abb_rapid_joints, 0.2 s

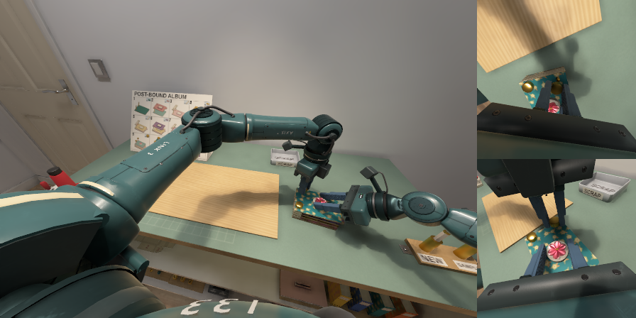R joints 82 42 -99 96 121 -28 -48, 514 -26 58, 20 80 -56, 97 -23 1, 40. L joints 92 12 -94 70 -87 87 129, 532 31 69, -1 0 -100, 95 -33 -1, 21. Torso joints 309. Base. Head 29 36. Camera 106 42 453, 71 39 -59, 49 -87 0
T_ROB_R: MoveAbsJ [82.1,42.0,-98.9,96.1,120.8,-28.1,-47.7], vmax, fine, tool0;
T_ROB_R: g_MoveTo 40.2;
T_ROB_L: MoveAbsJ [91.7,12.1,-94.2,70.1,-86.7,87.1,128.8], vmax, fine, tool0;
T_ROB_L: g_MoveTo 20.8;
Set_torso [309.1];
Set_base [0.0,0.0,0.0];
Set_head [29.1,36.0];

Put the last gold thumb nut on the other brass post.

T_ROB_R: MoveAbsJ [82.0,41.9,-98.8,96.0,121.1,-28.3,-47.8], vmax, fine, tool0;
T_ROB_R: g_MoveTo 30.5;
T_ROB_L: MoveAbsJ [91.4,13.2,-94.4,70.2,-87.0,86.8,127.9], vmax, fine, tool0;
T_ROB_L: g_MoveTo 0.0;
Set_base [-0.2,0.1,0.0];
